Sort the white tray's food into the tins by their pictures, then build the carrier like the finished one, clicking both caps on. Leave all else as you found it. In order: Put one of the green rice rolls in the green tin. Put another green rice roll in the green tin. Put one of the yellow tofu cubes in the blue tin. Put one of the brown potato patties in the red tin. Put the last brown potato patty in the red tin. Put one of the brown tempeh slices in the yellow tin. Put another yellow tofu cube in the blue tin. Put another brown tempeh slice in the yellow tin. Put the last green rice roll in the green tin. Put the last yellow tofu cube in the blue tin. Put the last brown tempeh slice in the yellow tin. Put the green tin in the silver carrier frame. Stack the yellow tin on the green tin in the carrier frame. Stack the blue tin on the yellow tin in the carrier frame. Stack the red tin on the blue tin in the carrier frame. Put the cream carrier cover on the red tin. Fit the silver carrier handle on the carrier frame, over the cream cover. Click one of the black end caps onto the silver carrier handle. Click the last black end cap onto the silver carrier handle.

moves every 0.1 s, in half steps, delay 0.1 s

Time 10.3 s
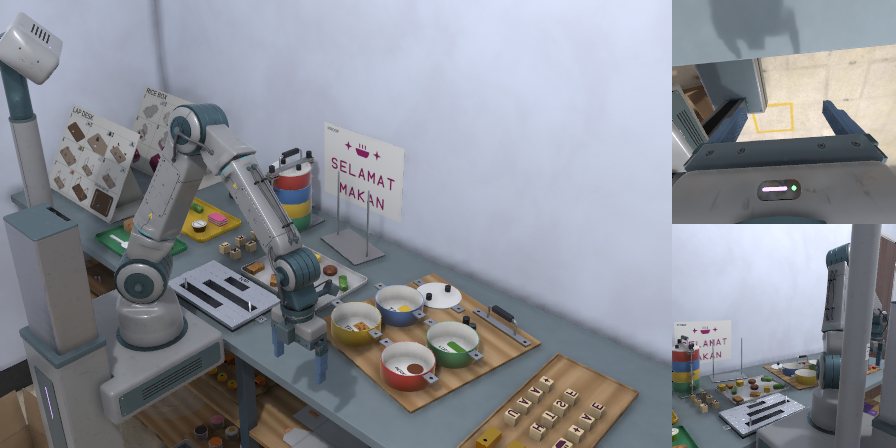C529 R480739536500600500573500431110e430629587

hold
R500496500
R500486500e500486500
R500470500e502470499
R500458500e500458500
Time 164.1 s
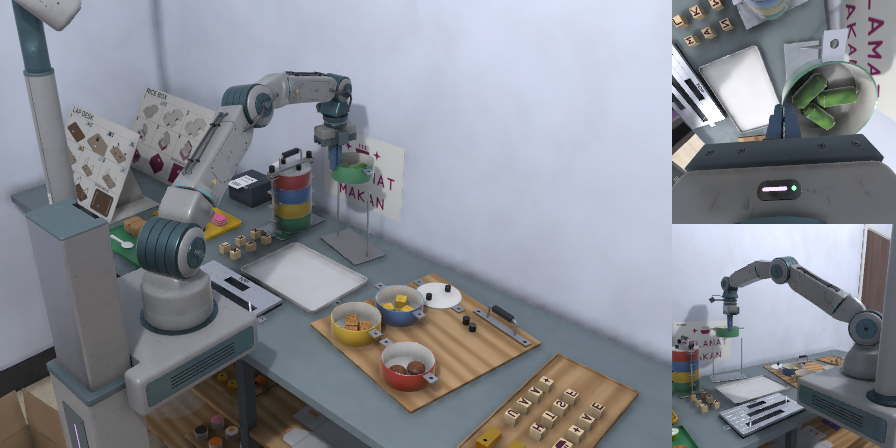C529 R500706710500600500585500553002e449635639

R505552497
R502548499501498497500
R499538498
R497528499e496508511
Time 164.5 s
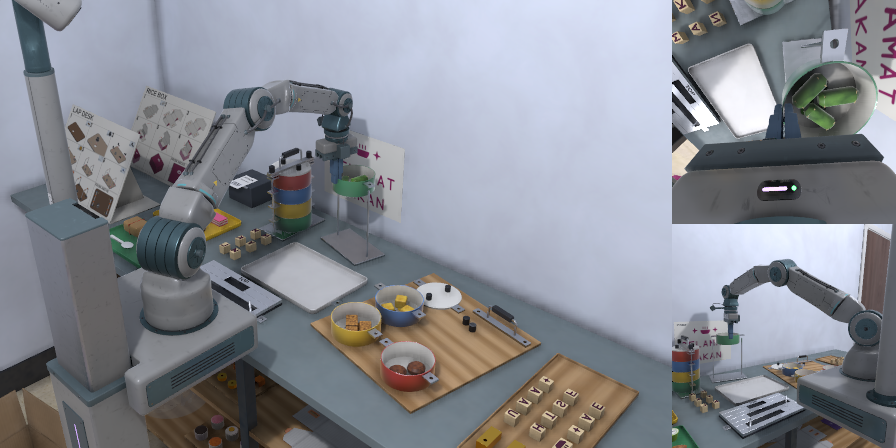C529 R500717710500600500584500554002e450638641

R500524500e496510511
R500522500
R502514499
hold
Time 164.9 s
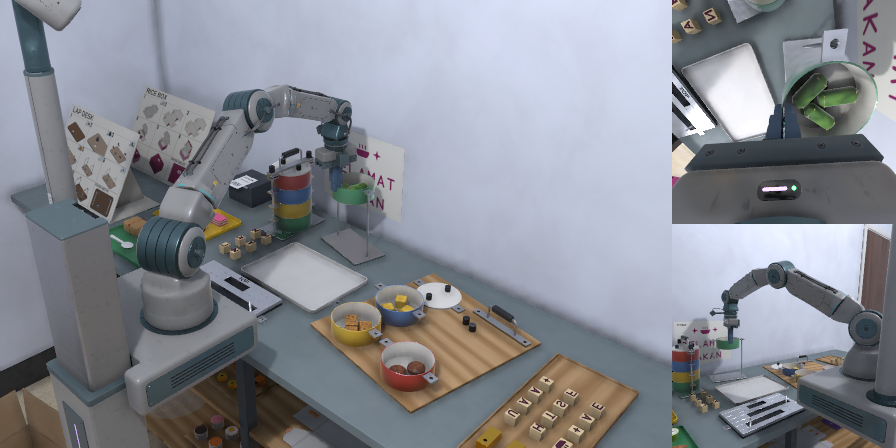C529 R500723710501600500584500554002e449640642

hold
hold
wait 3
R500516500
R500538500
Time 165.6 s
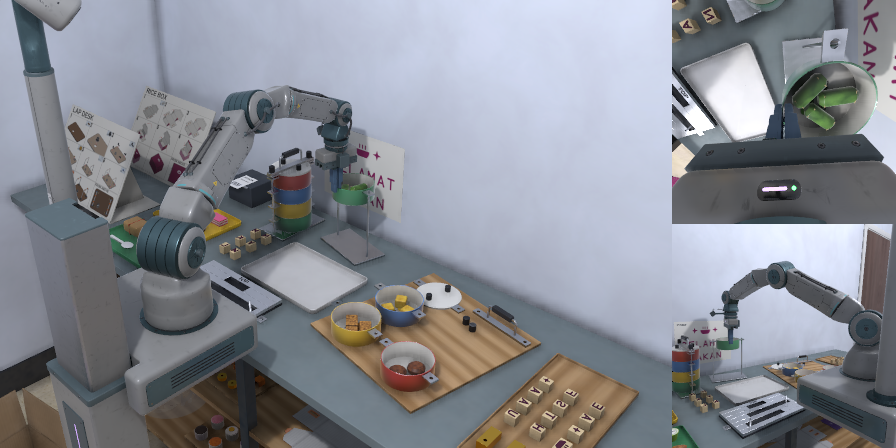C529 R500723710501600500584499554002e449640642

R500558500
R500568500
R499576498
R500578500
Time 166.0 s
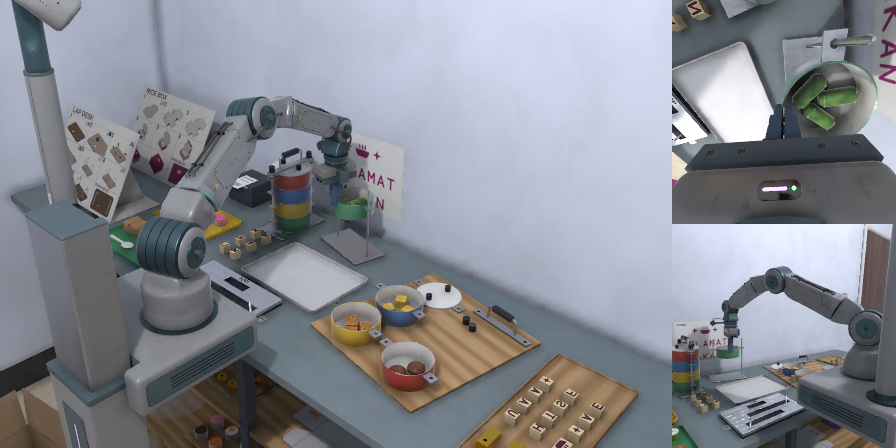C529 R500737710500600500584500554002e450645644

R500580500
R500578500
R500570500
R500562500
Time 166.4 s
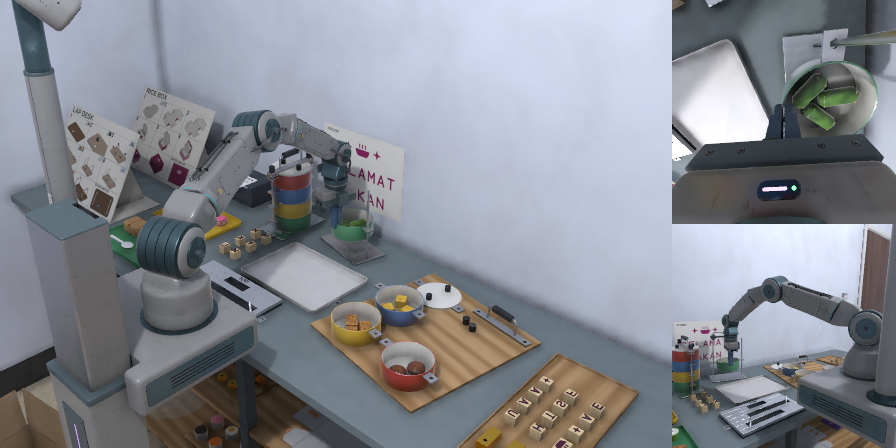C529 R500754710500600500584500554002e452654647

R500548500
R500532500e500524509
R500514500e494512507
hold
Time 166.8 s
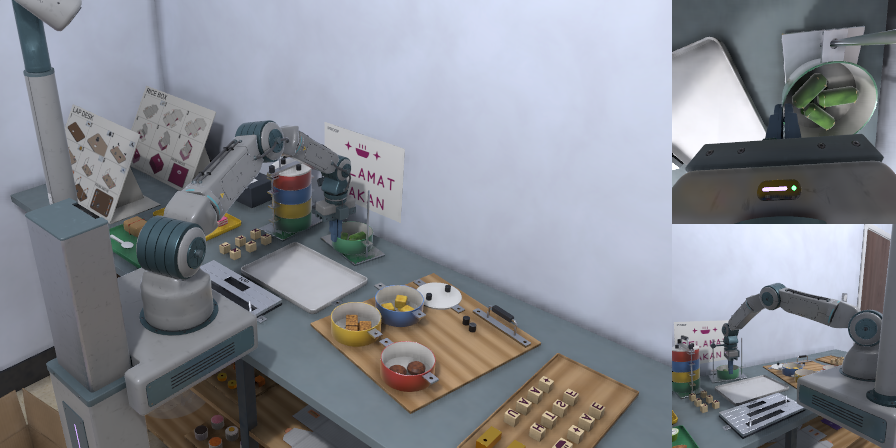C529 R500764710500600500584500554002e453661649

hold
R500500500500500500512
hold
R500496500
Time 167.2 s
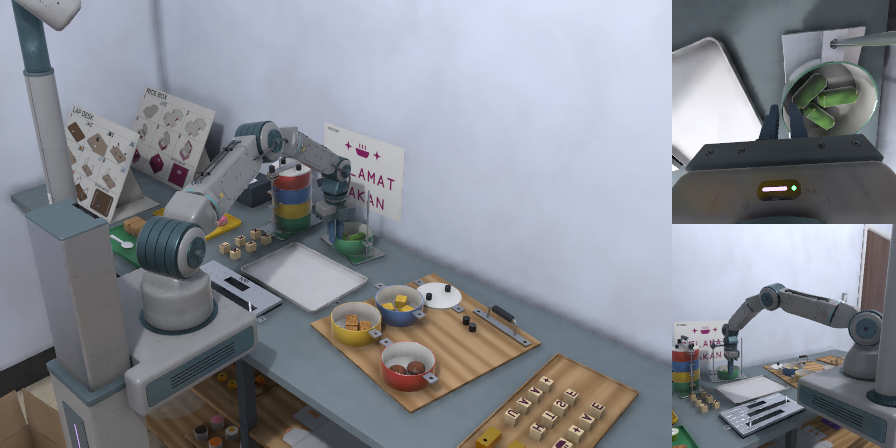C529 R500764710500600500584500554014e453661649

R500474500
R500448496
R500424482
R501414464
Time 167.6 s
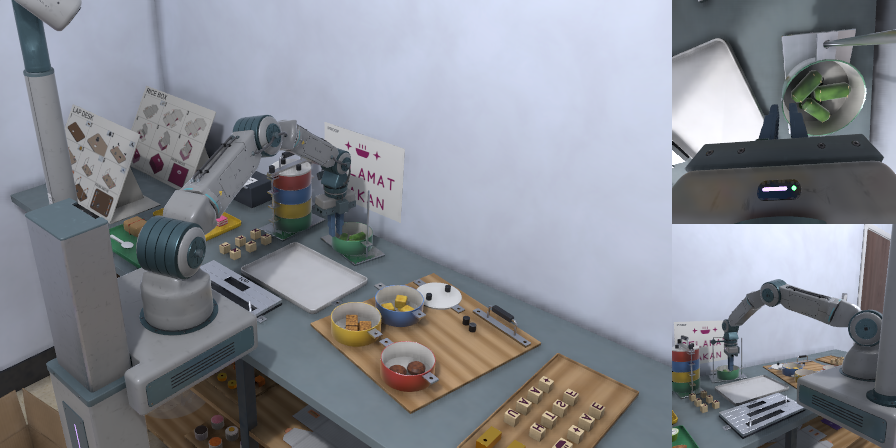C529 R500756709501600500584499554014e452657648

R499424436
R500444410
R500464396
R499478390498498501500
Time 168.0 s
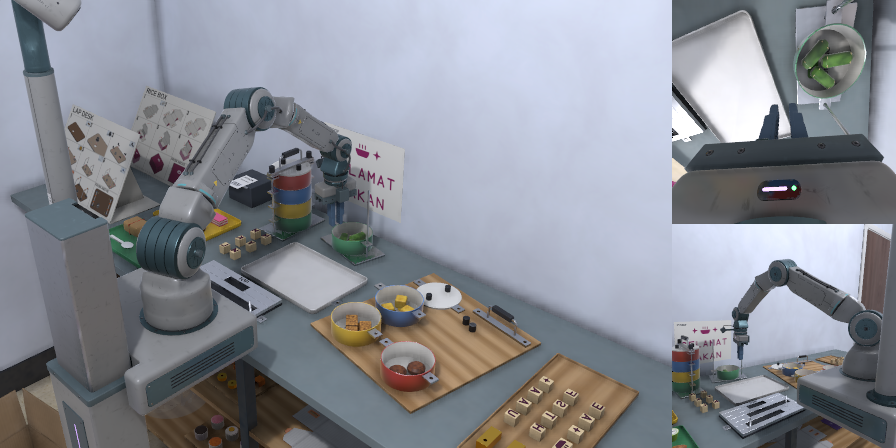C529 R500742694501600501584499554014e450638640

R500488387e495436452
R500494387e498444453
R500498387e503450450
R500500387500498500500e507456448
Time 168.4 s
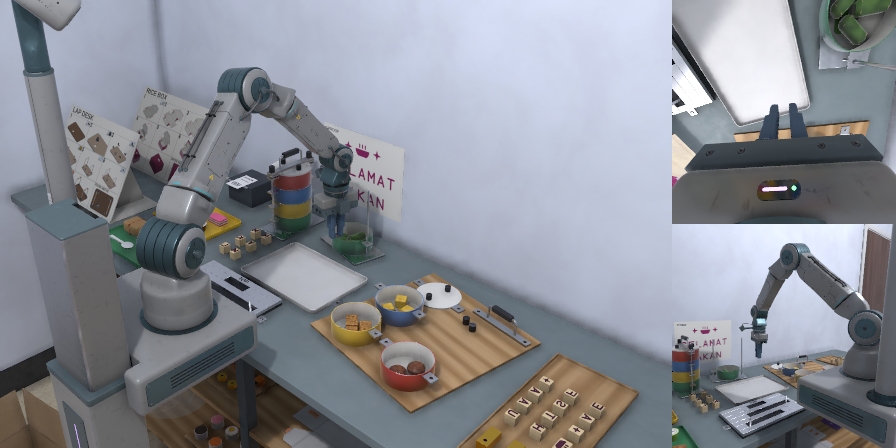C529 R500739670500600500583500555014e449623629

R500500387
R499500388
R499500390498498501500
R501500389
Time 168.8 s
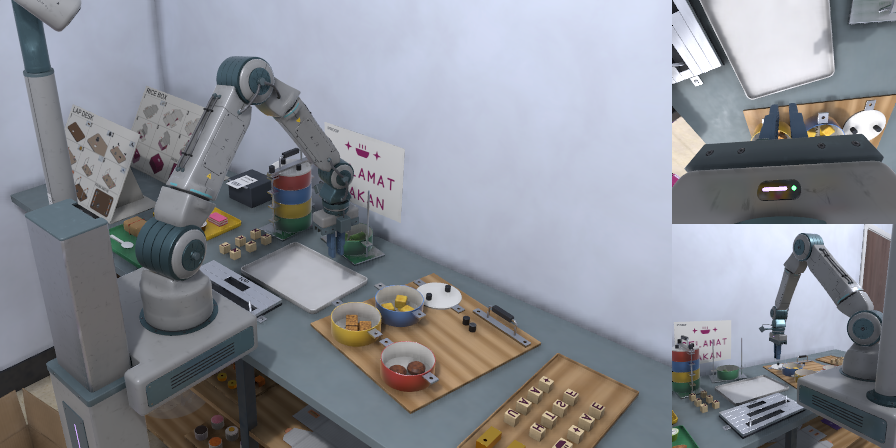C529 R500739646501600500583499556014e451613617

R500502387
R500504387
R500510387
R500518392498498501500
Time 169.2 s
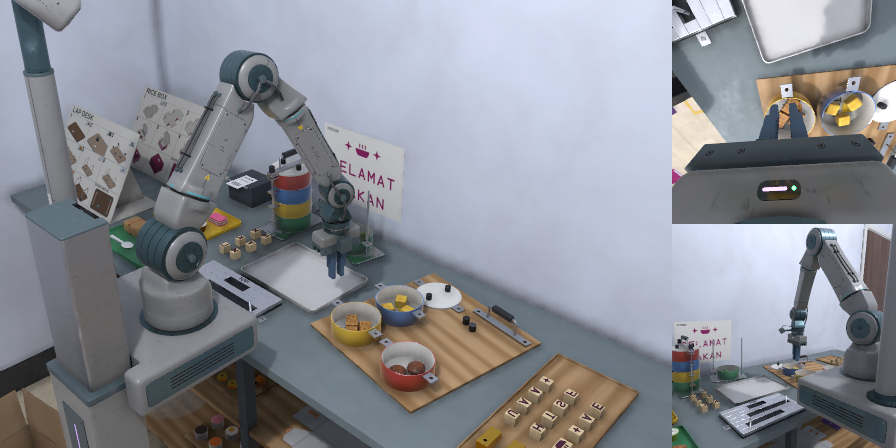C529 R500740621500600500582500557014e455608605

R501530402
R500542419
R499548450
R500546480
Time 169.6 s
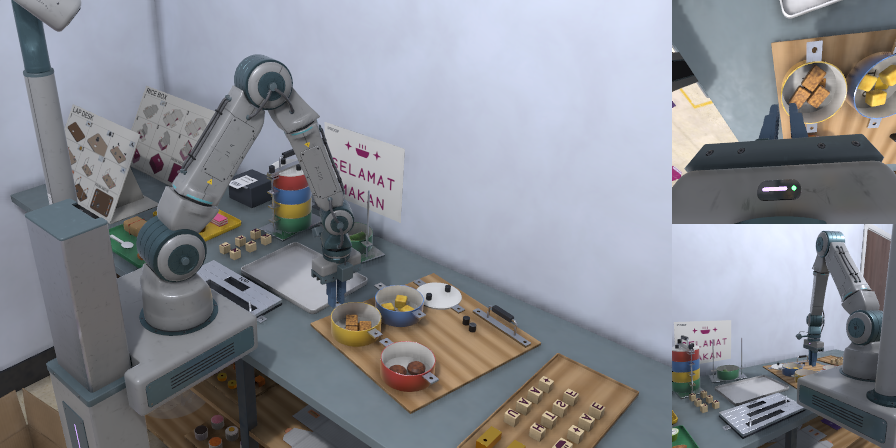C529 R499747602500600500582500557014e463608595

R500528496
hold
hold
hold
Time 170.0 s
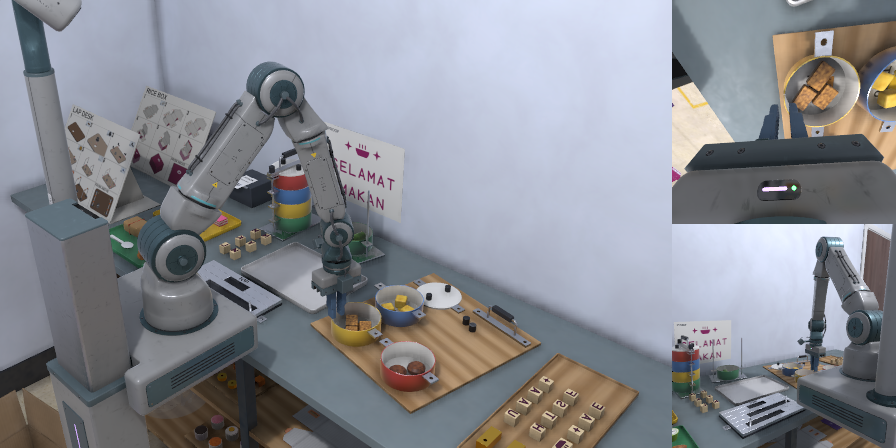C529 R499752600500600500582500557014e468611595

hold
R500500500
hold
hold
R499524503
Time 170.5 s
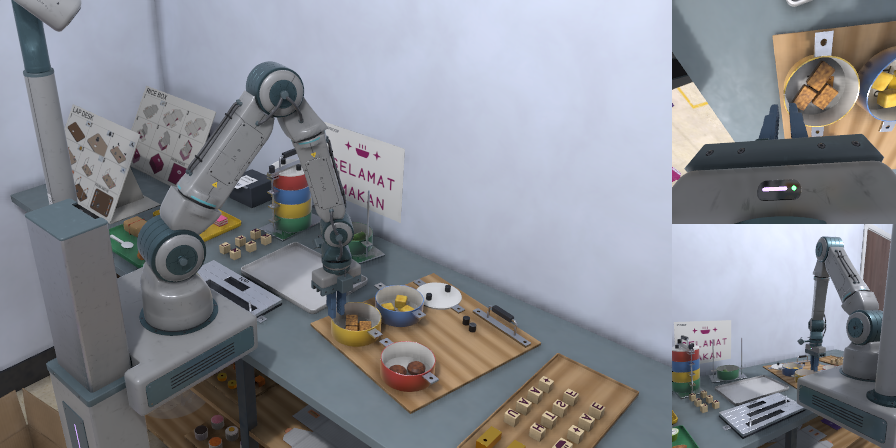C529 R499752601500600500582500557014e468611595

R500548504
R502554504
R501546502
R500528500502500499500
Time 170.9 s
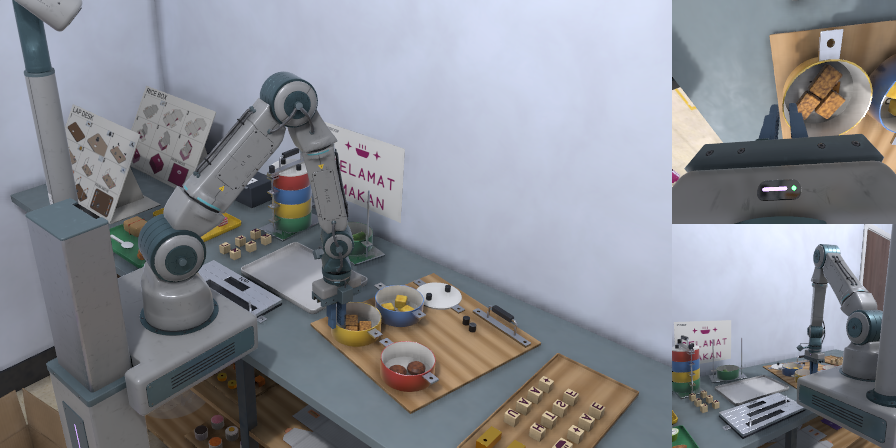C529 R499761601500600499582501557014e475617597

hold
hold
hold
R498500501500500500486
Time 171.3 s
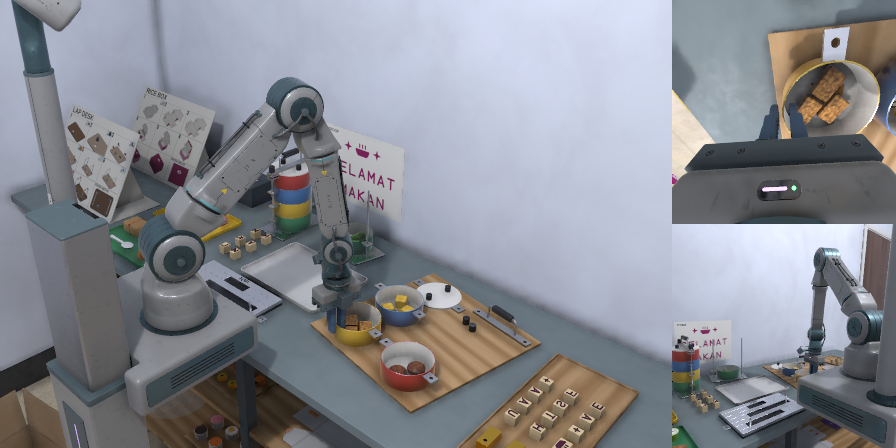C529 R499764601500600500582500557014e478620596

hold
hold
hold
R500496500
R500476500
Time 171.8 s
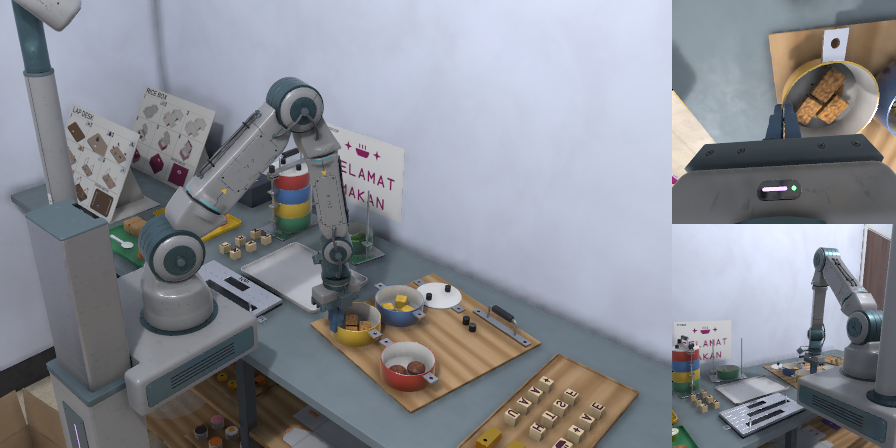C529 R499764601500600500582500557002e478620596

R502450499e459462502
R500426500
R499410503
R501400506
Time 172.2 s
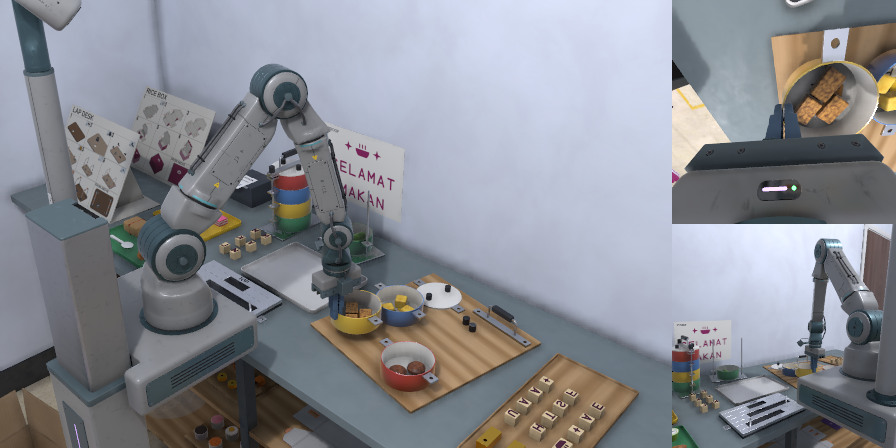C529 R499752601500600500582500557002e470613596

R501396511
R500398520
R500402529
R502406541500502500500
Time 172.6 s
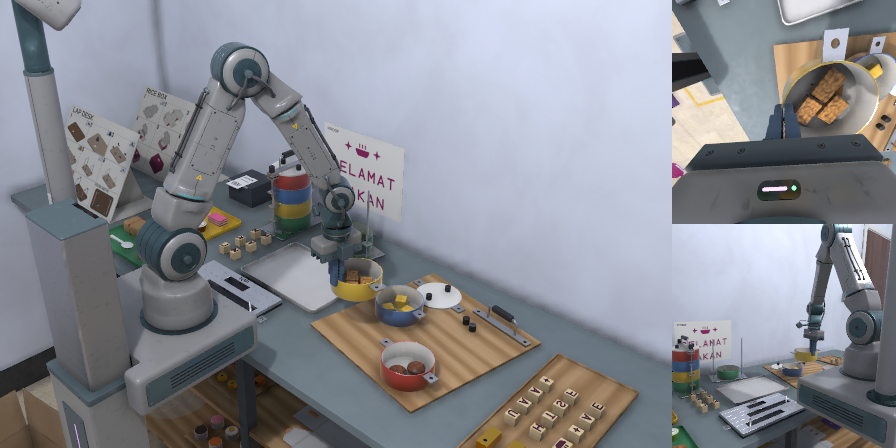C529 R499730604500600500582500557002e452600592

R500412553
R500422566
R502430576
R502442585502502499500
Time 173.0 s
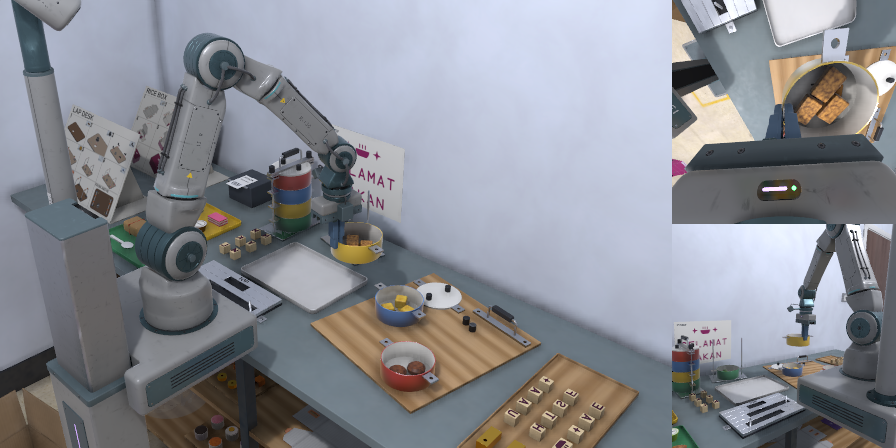C529 R499711617500600499582501557002e440595588

R501454592
R501466597e499512540
R503474600
R502484603500502500500
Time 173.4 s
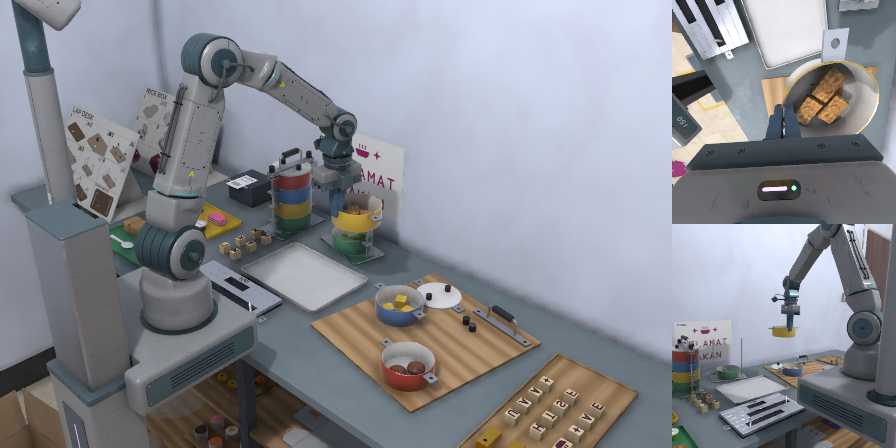C529 R500702637500600500583500556002e439596593

R502490603
R503494605
R503496605
R500498604502502499500
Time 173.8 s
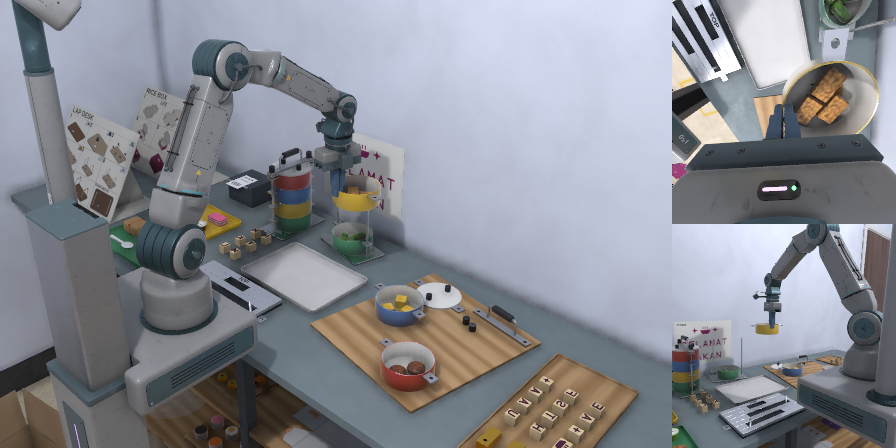C529 R500700659499600499584501555002e441602605

R500500604
R502500603
R502500603
R502502603
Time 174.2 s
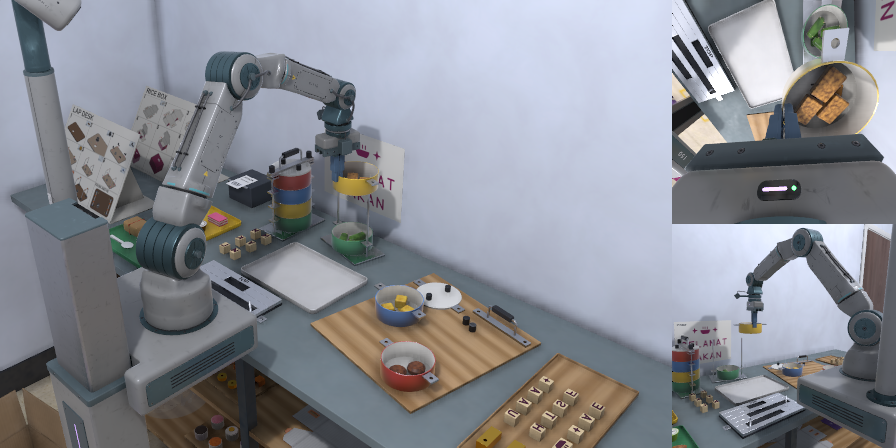C529 R501700682499600499584501554002e445611618

R501504601502502499500
R499510593
R500514581
R501518559
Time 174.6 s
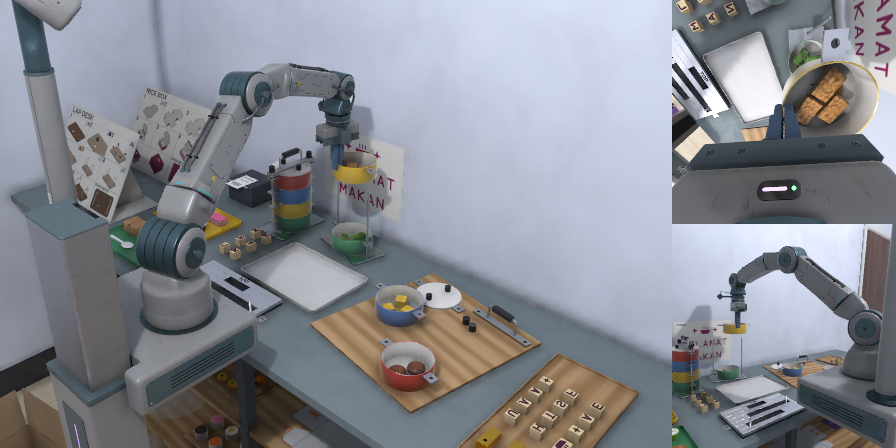C529 R501702703499600499585501553002e450626632

R503520539
R501512517
R500504504
R500498500
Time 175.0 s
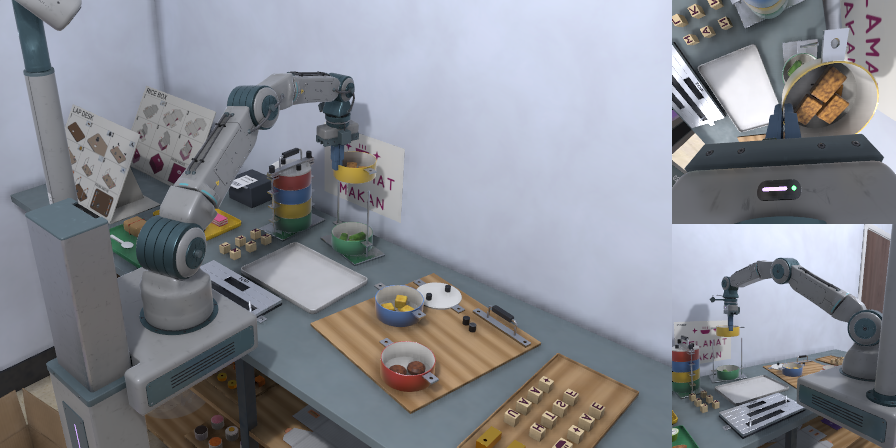C529 R501706710499600500585501553002e452636638

hold
hold
hold
hold
R499514498
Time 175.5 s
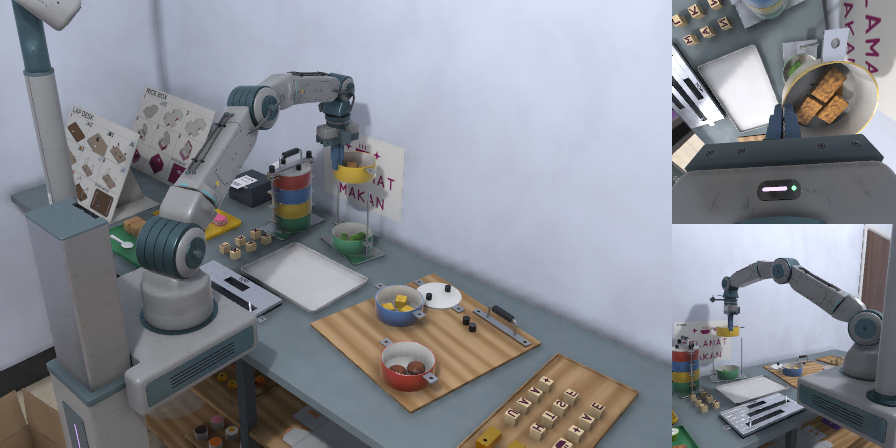C529 R501706710499600500585501553002e452636638

R496530497501500497500
R495542498e492504511
R497544499e493508510
R500540500e500512509
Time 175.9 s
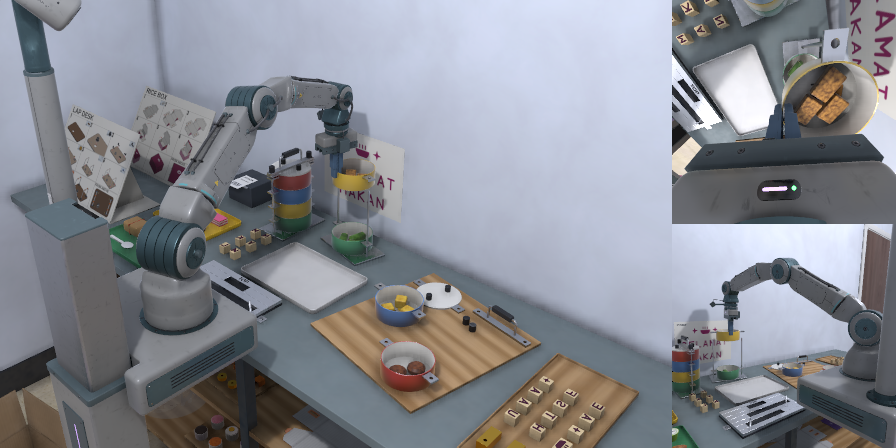C529 R500713710500600500585500553002e451636639

R500530500e501508506
R500524500e500506504
R500520500
R500520500
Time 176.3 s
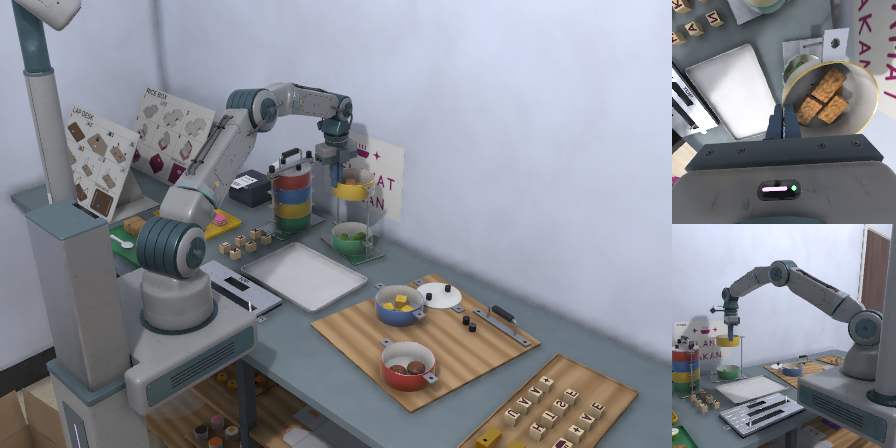C529 R500720710500600500585500553002e451638640

R500518500
hold
R500502500
hold
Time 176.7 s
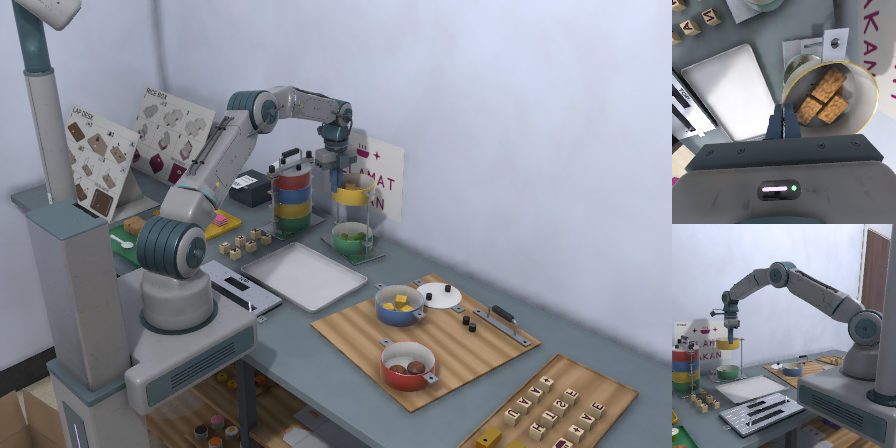C529 R500723710500600500585500553002e451639641

hold
R500498500500498500500
hold
hold
R502522499
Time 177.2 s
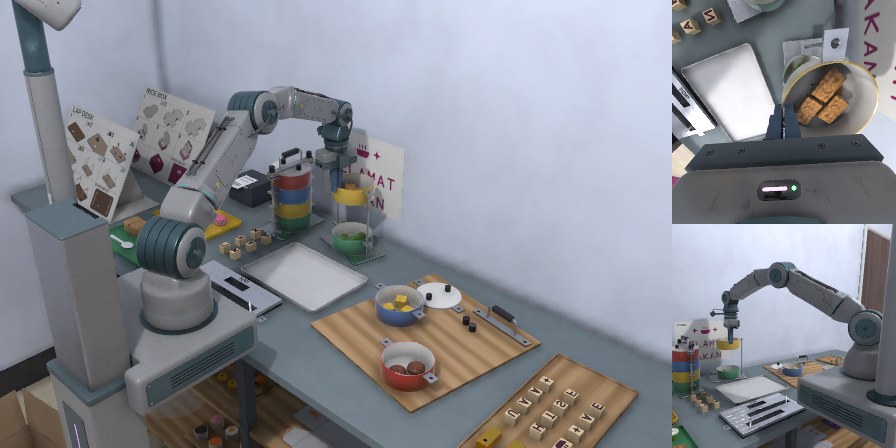C529 R500723710500600500584500554002e452640641

R500548500
R500572500
R500580500
R501584497
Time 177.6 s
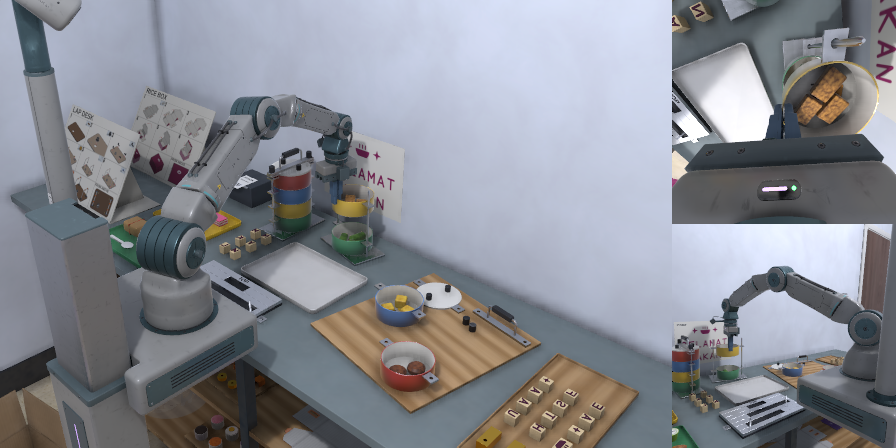C529 R500735710500600500584500554002e453643642

R502580499
R500562500
R500542500
R500520500
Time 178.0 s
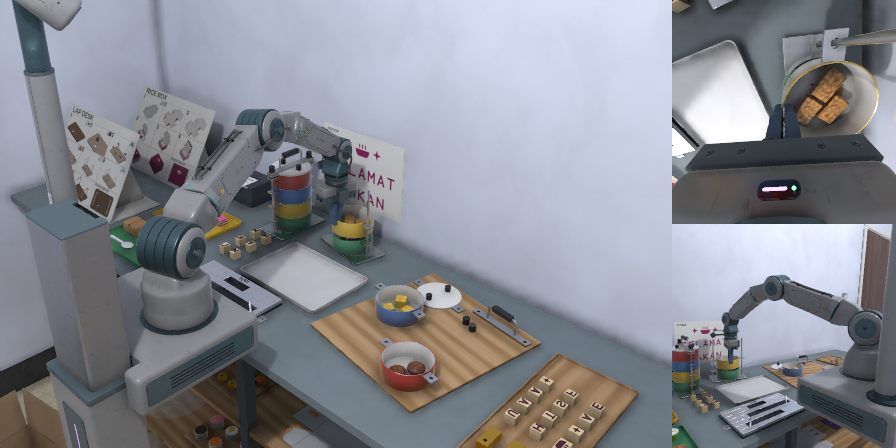C529 R500751710500600500584500554002e455652645

hold
hold
R500500500500500500512
hold
hold
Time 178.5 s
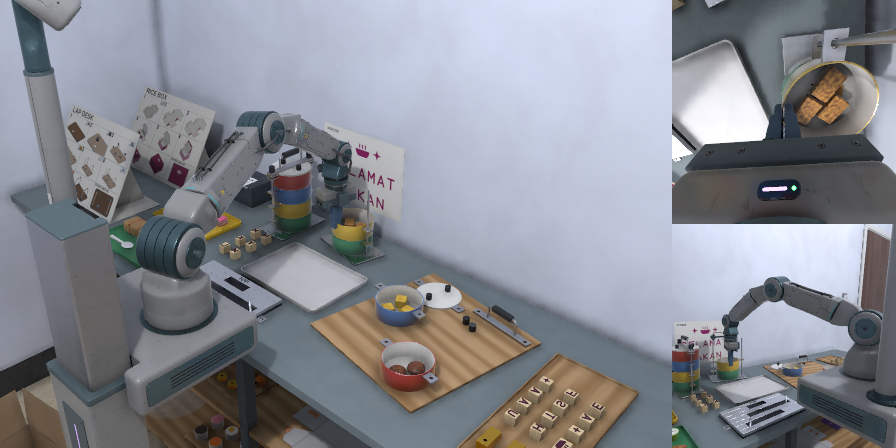C529 R500752710500600500584500554004e455653646

hold
R501486497
R502460499
R502434490
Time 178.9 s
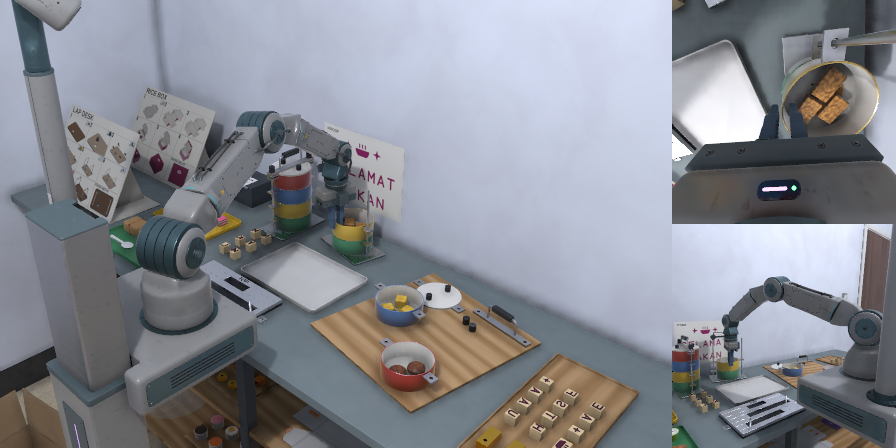C529 R500751710500600500584500554014e455653646

R508416474e487438477
R516420449
R524440423
R531462402
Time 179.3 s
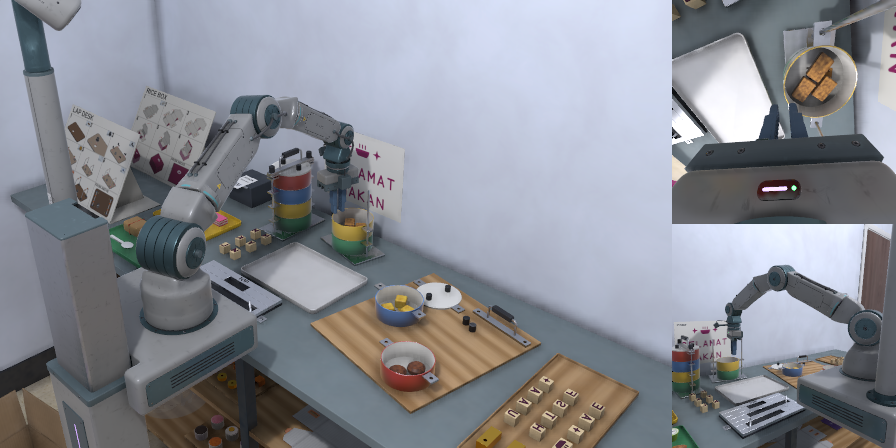C529 R502735704500600500584500554014e453640641

R534476394500498500500
R533486392
R533494392
R534498394498498501500
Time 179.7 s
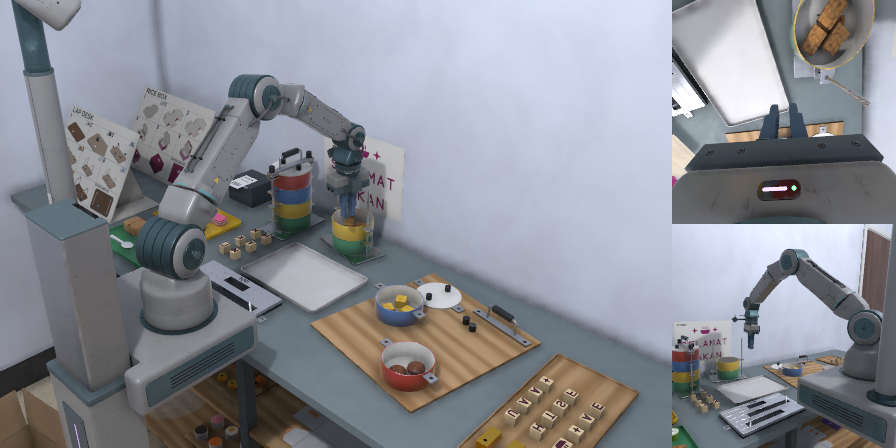C529 R509729682500600501584499555014e455625628

R534500394e514468454
R533502392e515472456
R533506392e518476454
R534512394500498500500e523482454
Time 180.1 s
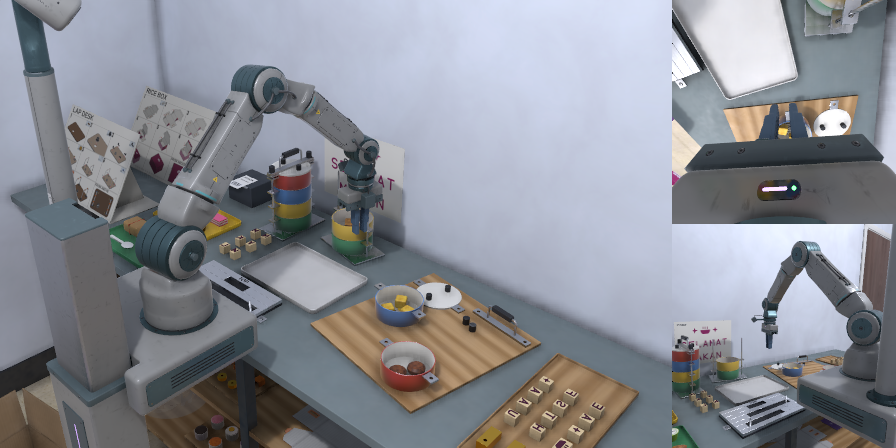C529 R516729659500600500583500556014e459618618

R534518394
R531528397
R531538402
R526556415500498500500
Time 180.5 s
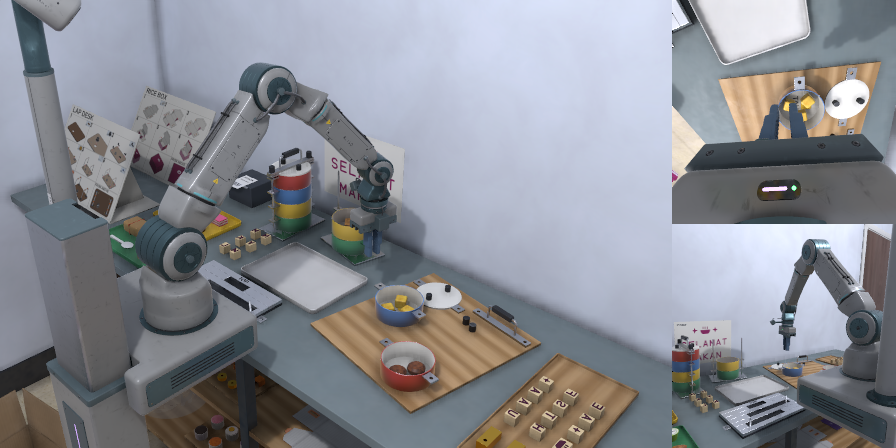C529 R523733636500600500583500556014e465615608

R521572435
R513572461
R505560482
R500540496499500498500
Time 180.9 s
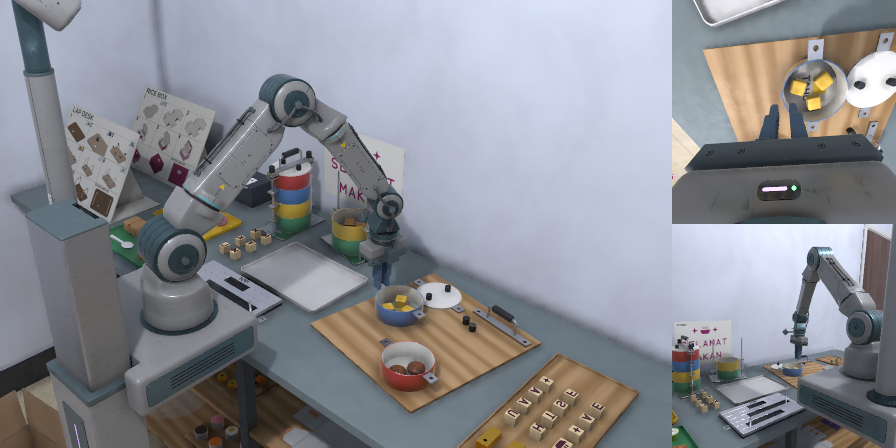C529 R528747621500600501582500557014e475620603

R500518500
hold
hold
hold
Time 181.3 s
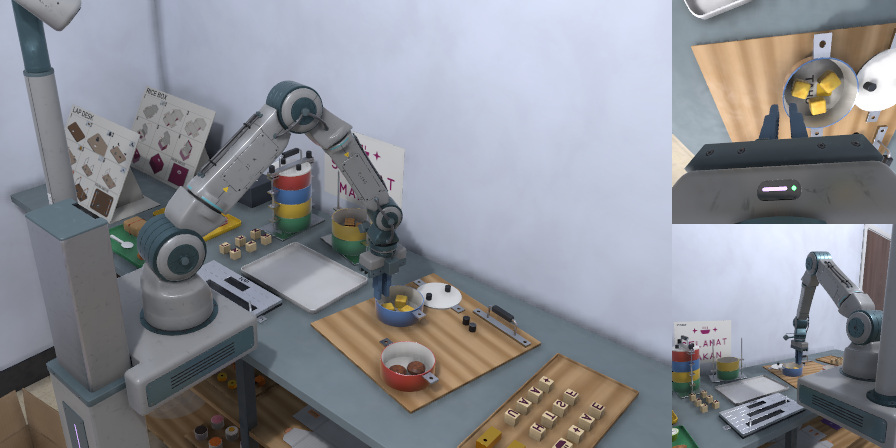C529 R528753621500600500582500557014e477624604

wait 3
R500522500
R500544500
R501552502
R501544502
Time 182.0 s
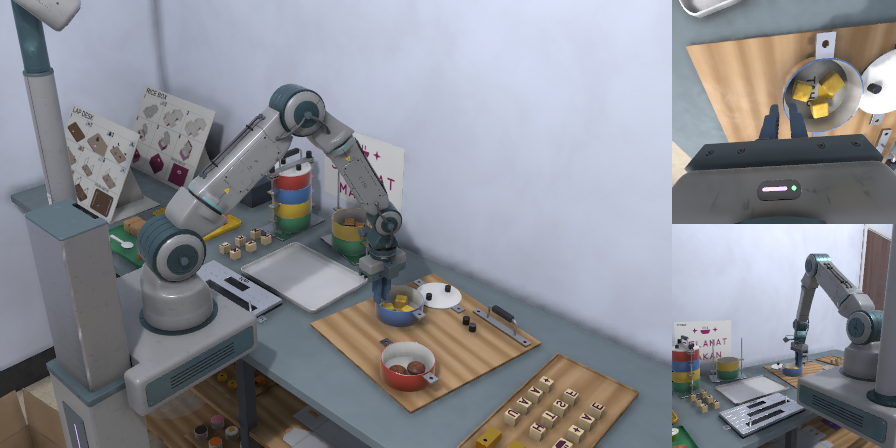C529 R528757621500600500582500557014e479626605

R499526498e510520513
R499508498e502508508
hold
R500500500
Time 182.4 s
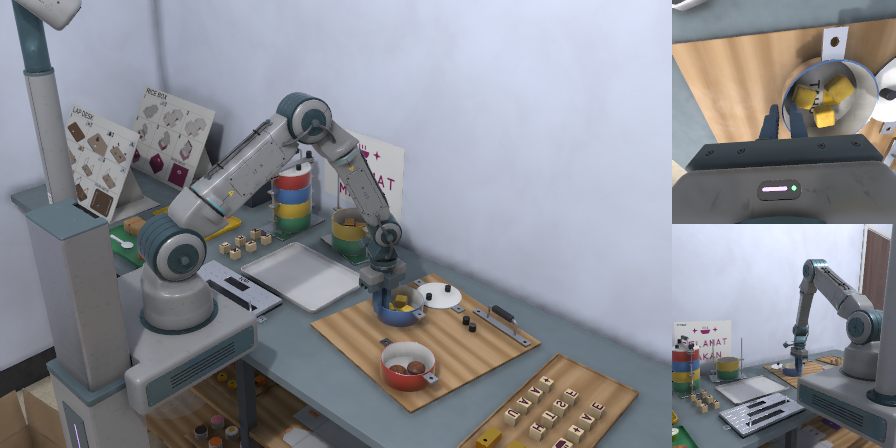C529 R528763621500600500582500557014e482631607

R500500500498500501486
hold
hold
hold
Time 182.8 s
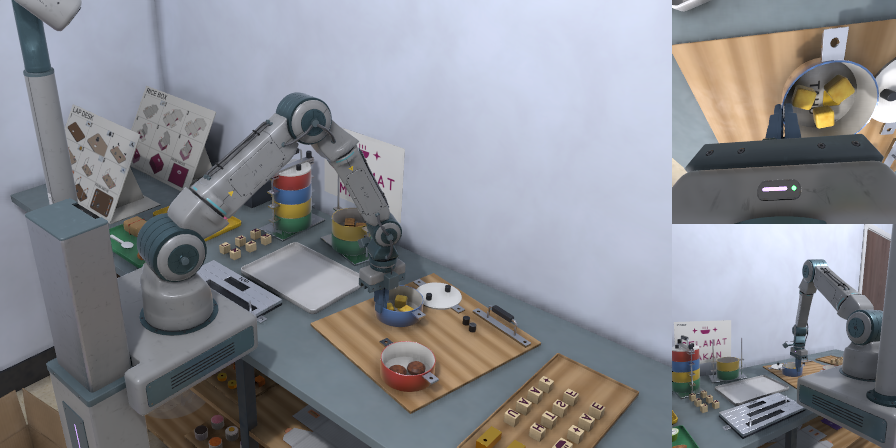C529 R528763621500600500582500557002e482631608

R502496499
R500476500
R500452500
R500428500502500499500
R501410502
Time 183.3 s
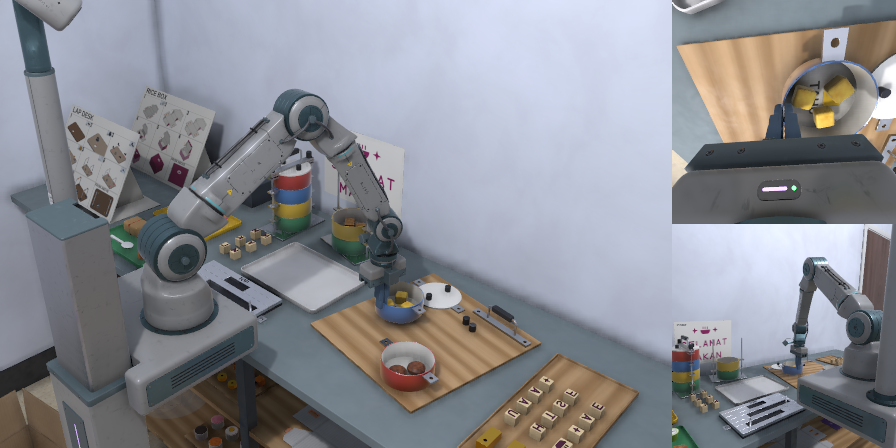C529 R528759621500600499582501557002e479628607

R498400505
R495398509
R496400515
R495402522
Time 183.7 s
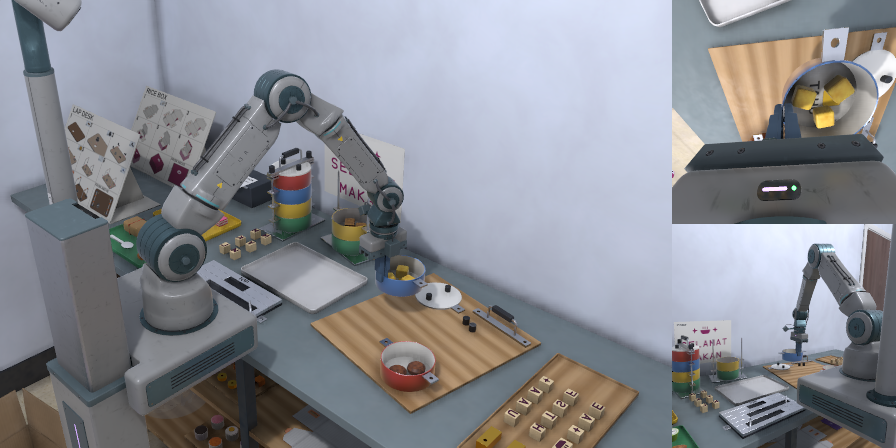C529 R527738622500600500582500557002e470616602

R489404534500502500500e450464497
R485408544
R482418557
R481426564
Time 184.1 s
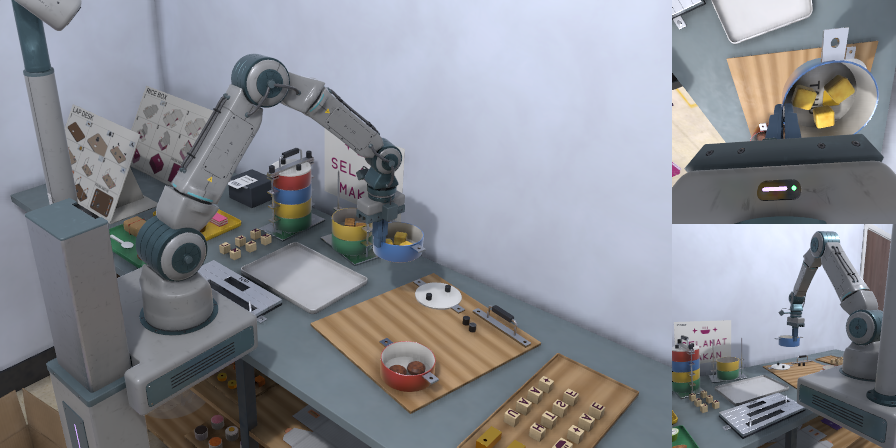C529 R525717629500600500583500556002e459608601

R478438576502502499500
R475450584
R473462590
R471474593500500500500
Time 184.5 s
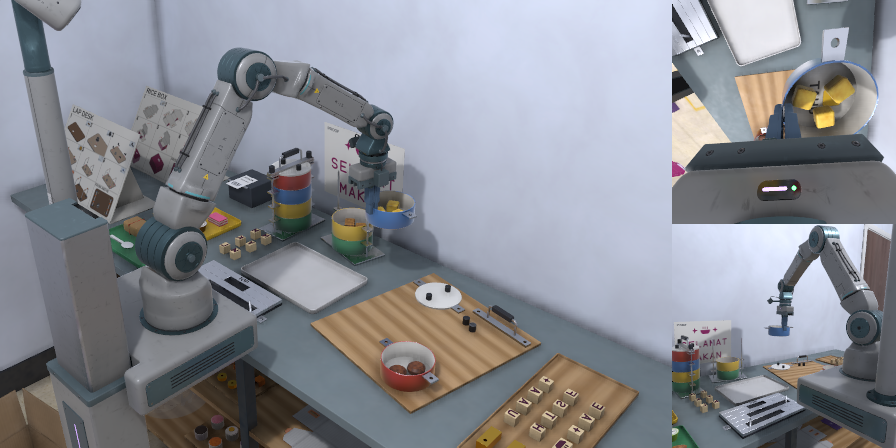C529 R521704645500600500583500556002e454606603

R470484596500502500500
R471492598
R471496598
R471498598e494534554
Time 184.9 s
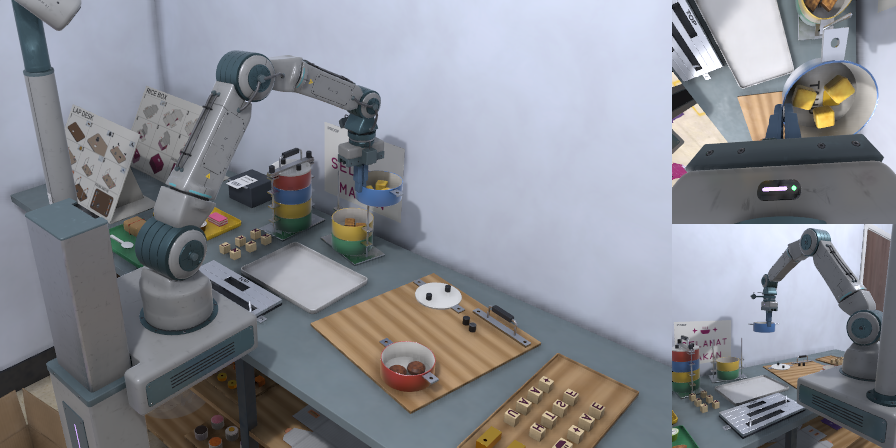C529 R514700665500600499584501555002e452610612

R471500598502502499500e493540556
R471500598
R471502598
R471504595
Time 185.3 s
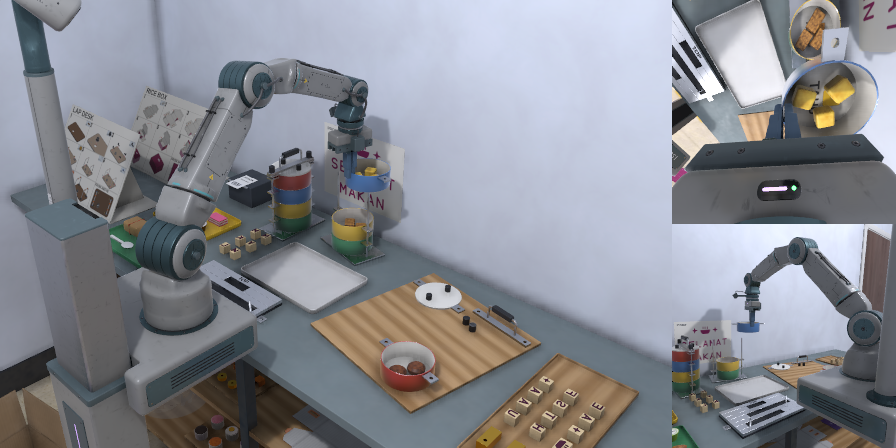C529 R508700687500600499584500554002e451619624

R473510588
R476514577
R484520556
R489522534
